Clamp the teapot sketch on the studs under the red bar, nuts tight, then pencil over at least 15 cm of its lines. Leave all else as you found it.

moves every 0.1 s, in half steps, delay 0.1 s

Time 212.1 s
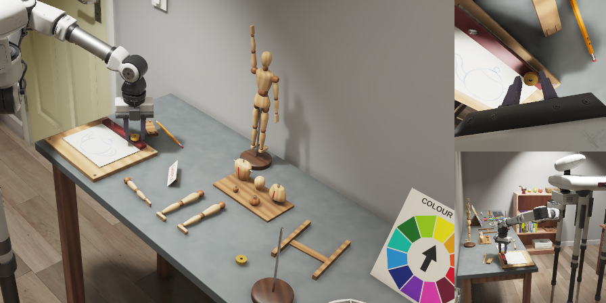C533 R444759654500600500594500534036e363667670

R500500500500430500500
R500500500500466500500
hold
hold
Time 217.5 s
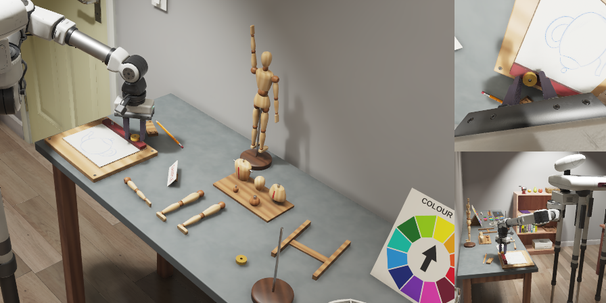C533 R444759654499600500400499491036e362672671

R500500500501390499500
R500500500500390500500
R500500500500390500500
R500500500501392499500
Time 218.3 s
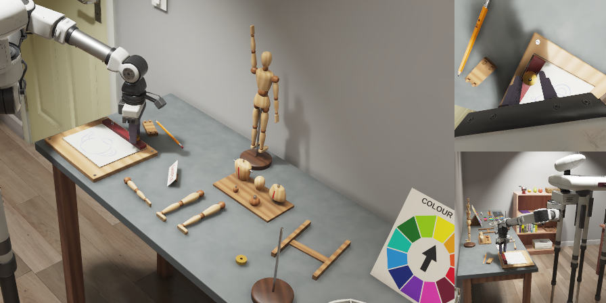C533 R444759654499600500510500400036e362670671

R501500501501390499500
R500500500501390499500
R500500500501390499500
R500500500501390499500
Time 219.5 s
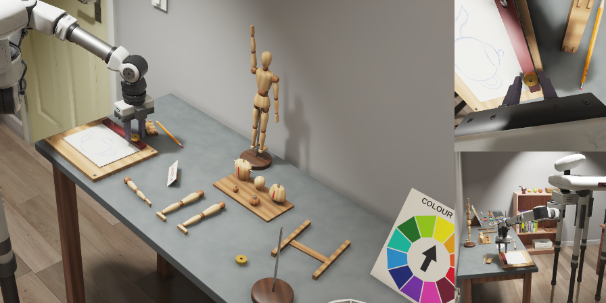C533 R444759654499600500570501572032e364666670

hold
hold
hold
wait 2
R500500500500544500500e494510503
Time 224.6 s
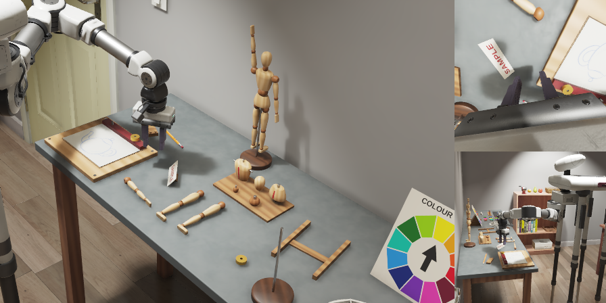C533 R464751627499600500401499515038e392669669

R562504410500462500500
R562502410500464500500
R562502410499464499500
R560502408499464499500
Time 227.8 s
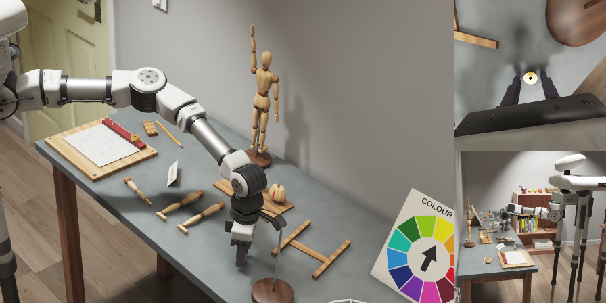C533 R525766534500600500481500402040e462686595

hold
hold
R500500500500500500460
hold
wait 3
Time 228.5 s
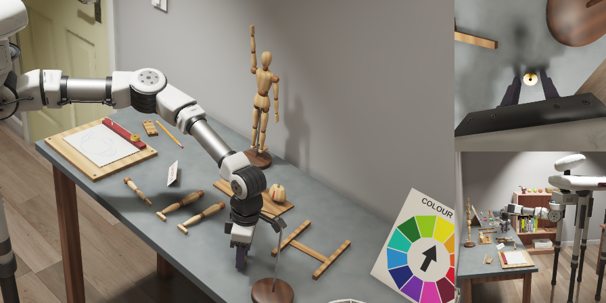C533 R524766534500600500481500402036e462686595

hold
hold
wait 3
R498478507500480500500
R492458518500458500500
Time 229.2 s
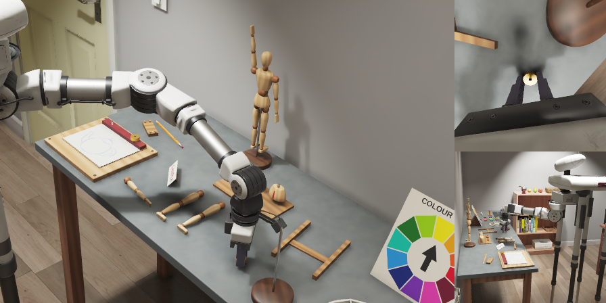C533 R524766534500600500482500402026e462685595

R485458535500438500500
R477474550499426501500
R471486566499420501500
R465490577500418500500
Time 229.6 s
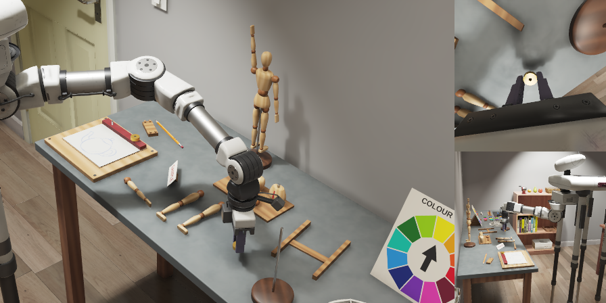C533 R521758542500600499528499404026e459679607

R460488587500418500500
R458486591500418500500
R456482595500418500500
R455480594500418500500
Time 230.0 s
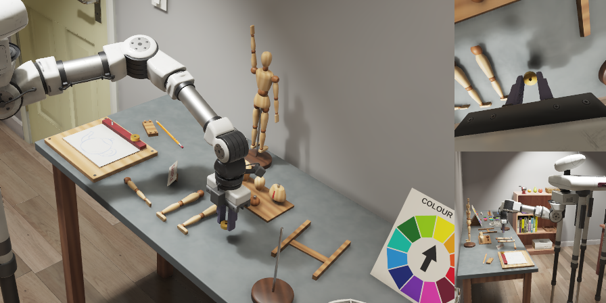C533 R512756560500600500577500436026e451671625

R457476590499418501500
R458474585499418501500e446454562
R465474577500416500500e449452548
R469474568501420501500e454458539
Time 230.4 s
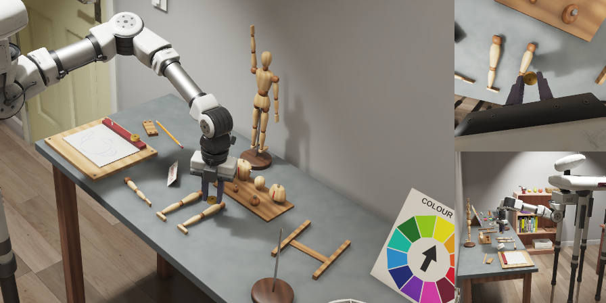C533 R503751578500600499600500491026e440662638

R477478550500440500500e465468526
R484484536500462500500
R492492518500480500500
R497496505
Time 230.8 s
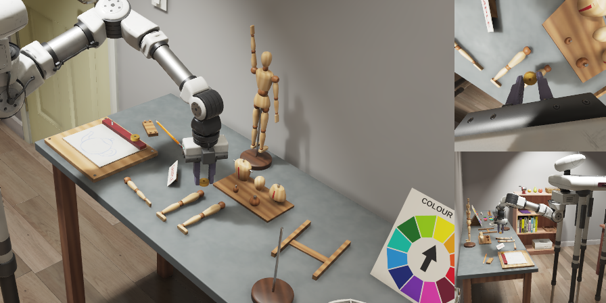C533 R498747588500600500596500529026e434657642

hold
hold
B500501503
B499506513
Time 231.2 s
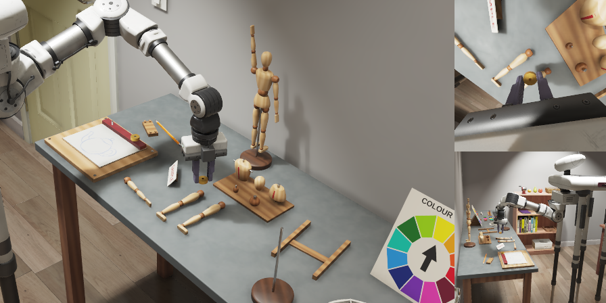C533 R497747589500600500595500531026e433657643

B498513528
B497521543
B497527555
B496531564
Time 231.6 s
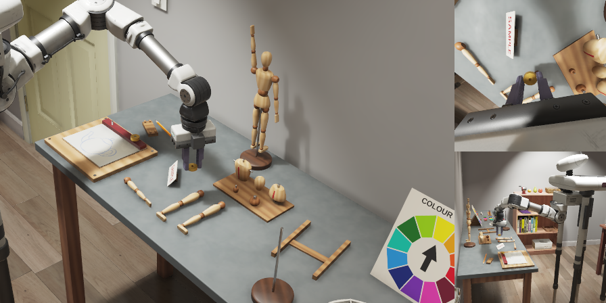C533 R485747611500600500591500541026e415657658

B495533570
B495535573
B495534572
B495532568
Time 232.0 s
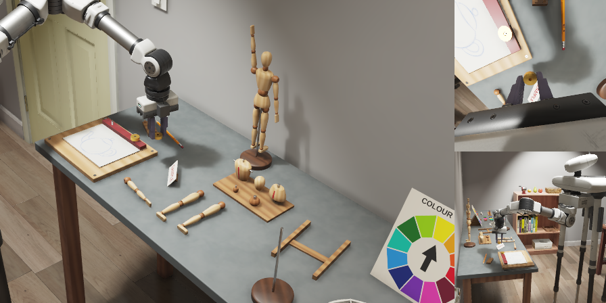C533 R454747650500600500581500559026e377657681

B495529561
B497525551
B498518539
B499511524
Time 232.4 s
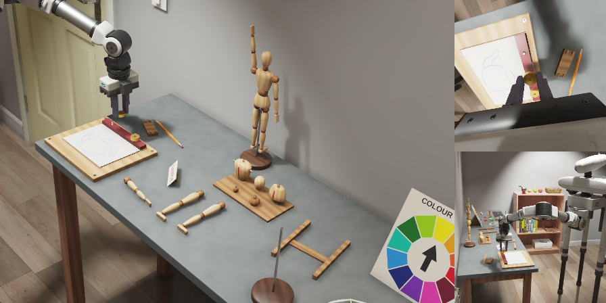C533 R427747674501600500571500571026e345657692

B499504510
hold
hold
hold
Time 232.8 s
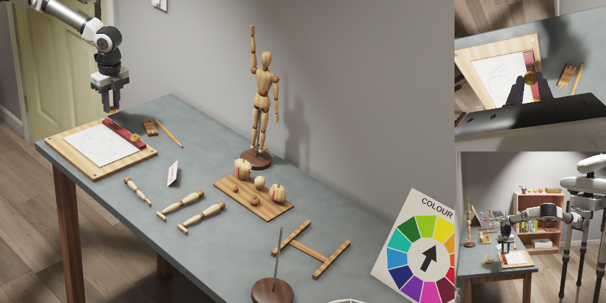C533 R424747675500600500569500572026e342657693

hold
hold
hold
hold
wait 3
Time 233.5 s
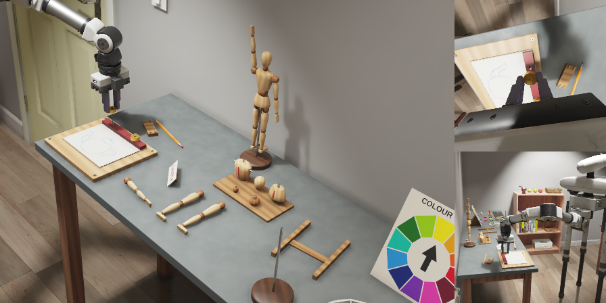C533 R424747676500600500569500572026e342657693

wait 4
R500524503
R497546505
R498548504
R499532501
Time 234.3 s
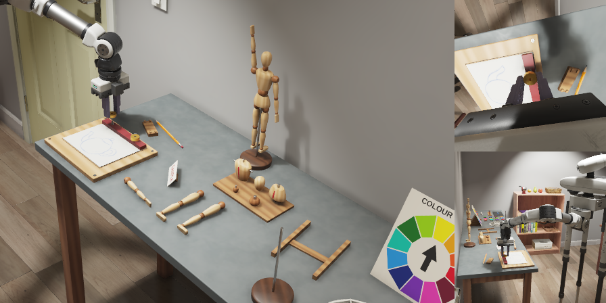C533 R424754676500600500569500572026e343660694

R500520500
R500518500
R500512500
hold
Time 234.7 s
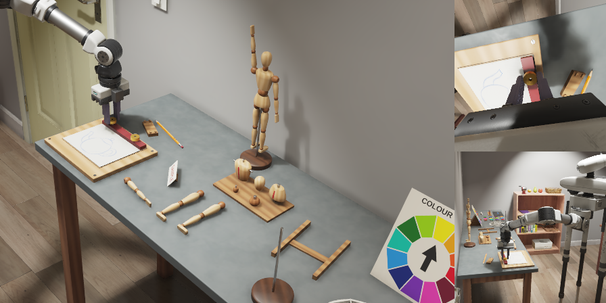C533 R424757676500600500569500572026e344662694

hold
R500502500500544500500
R500502500501588501500
R499502499501608501500
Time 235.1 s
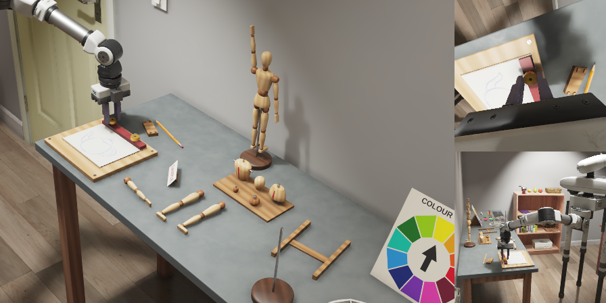C533 R424757676500600500587500549026e344664695

R499502499501610501500
R499502499501612501500
R499502499501612501500
R499504499500610503500
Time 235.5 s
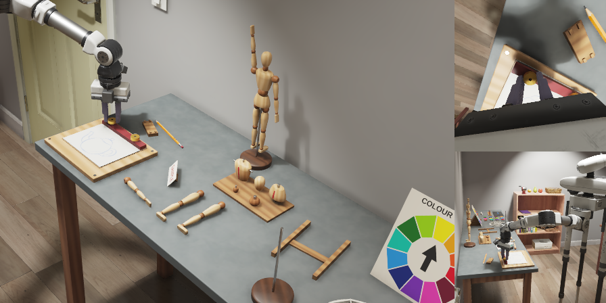C533 R424757677501600500596499472026e342667696

R499504499500610503500
R499504499503612503500
R499504499503612503500
R499504499503610503500
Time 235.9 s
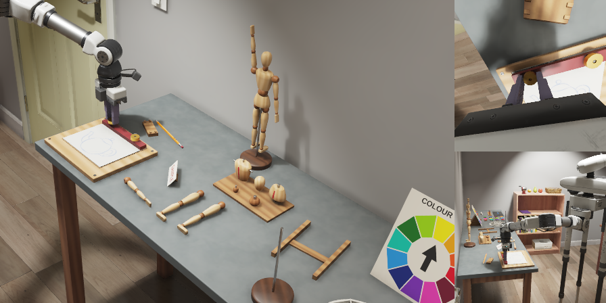C533 R424757676501600499548499412026e341670697

R499504499503610503500
R499504499503612503500
R499504499504612502500
R497504500504610502500
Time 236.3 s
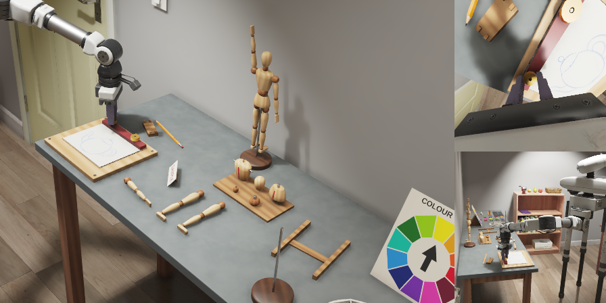C533 R424757676501600498471499404026e341673698

R497504500504610502500
R497504500504612502500
R499504499503612500500
R499504499503610500500
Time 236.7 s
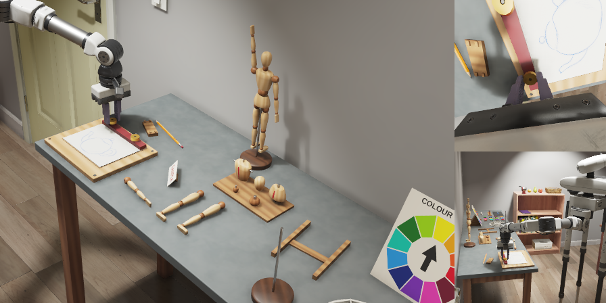C533 R424757676500600499412499453026e341675698

R497504500503610500500
R497504500501612501500
R497504500500612500500
R497504500500610500500
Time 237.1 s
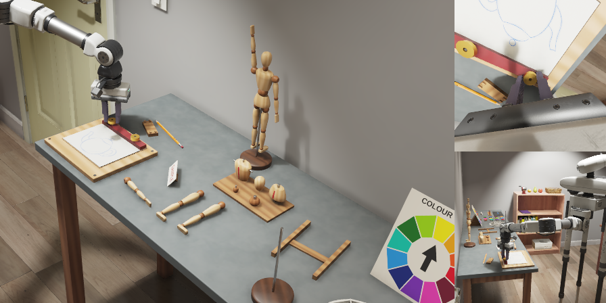C533 R424757676500600500405500530026e340676698

R499504499501610501500
R499504499501612501500
R499504499501612501500
R499504499501612501500
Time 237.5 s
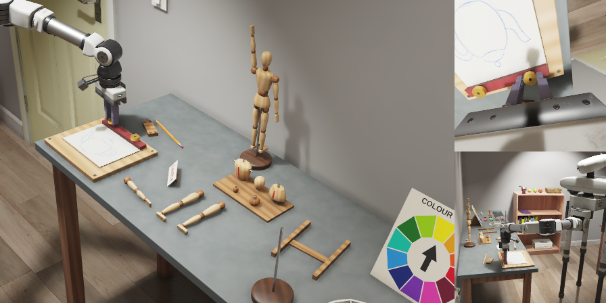C533 R424757676501600500454501589026e339677698

R499504499501604501510
R499504499503572503500
R499504499503536503500
hold
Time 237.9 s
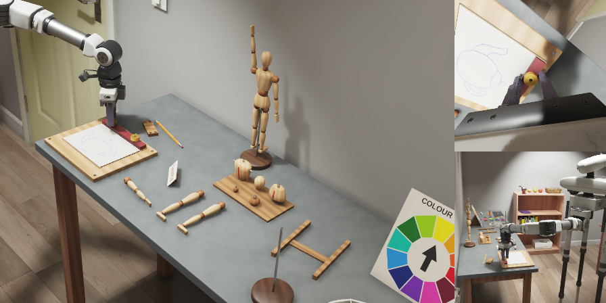C533 R424758676500600500505500600036e340678698

R500498503500502500500
hold
R500500500
hold
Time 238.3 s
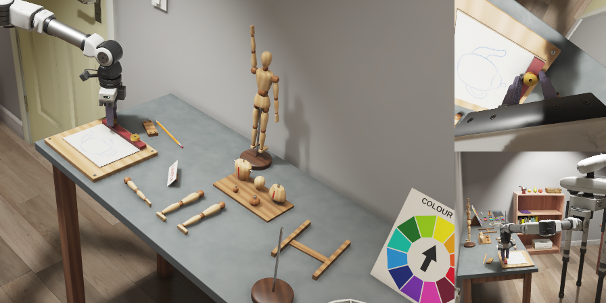C533 R424758676500600500506500600036e340678698

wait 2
R500500500500458500500
R500500500500414500500
R500500500501394499500
R501500501500392497500
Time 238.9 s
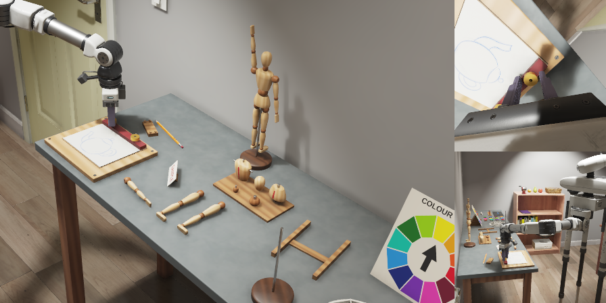C533 R424758676500600500467500595036e340677698

R500500500500392497500
R500500500499392499500
R500500500500392500500
R500500500500392500500
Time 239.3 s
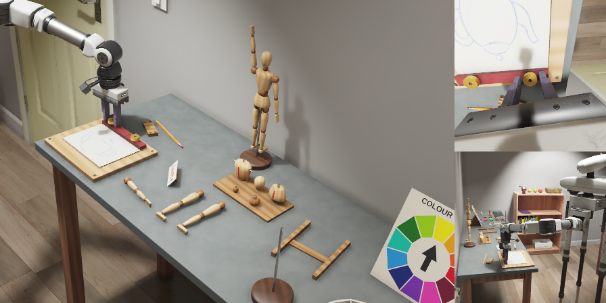C533 R424758676500600500410500544036e340676698

R500500500499392499500
R500500500500392497500
R500500500501392499500
R500500500500394500500
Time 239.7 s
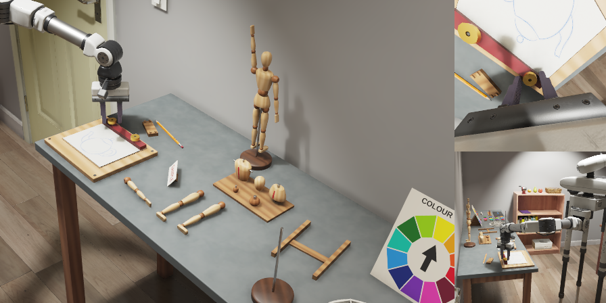C533 R424758676500600500405500469036e341675698

R500500500499394499500
R499500501500392497500
R500500500500392497500
R500500500499392499500
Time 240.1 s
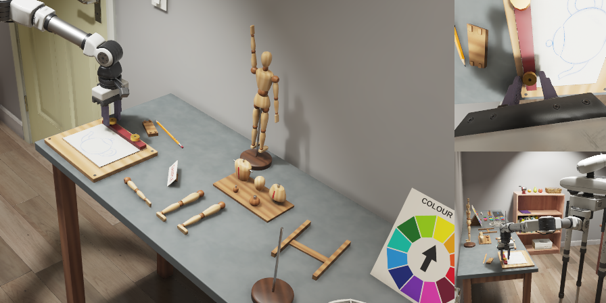C533 R424758676500600500463500407036e341673697

R500500500500392500500
R500500500500392500500
R500500500500394500500
R500500500500394497500
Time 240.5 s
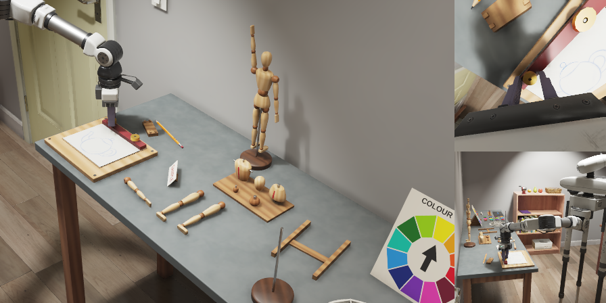C533 R424758676500600500530500404036e342671697

R501498501500392497500
R500498500500392500500
R500500500500392500500
R500502500501392499500
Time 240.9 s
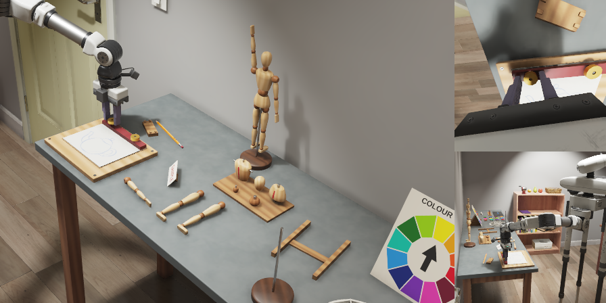C533 R424758676500600500588500452036e342668696

R500500500500392497500
R501498499499400499464
R500500500500432500500
R500500500500466500500
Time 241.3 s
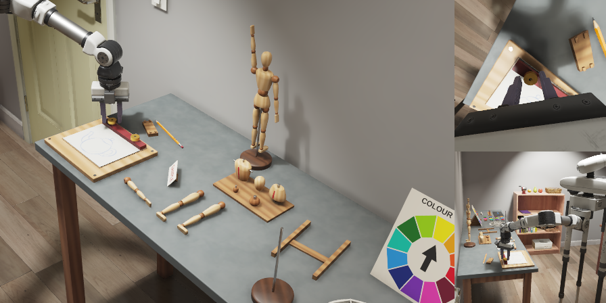C533 R424758676500600500597500523036e343666695

hold
hold
hold
hold
hold
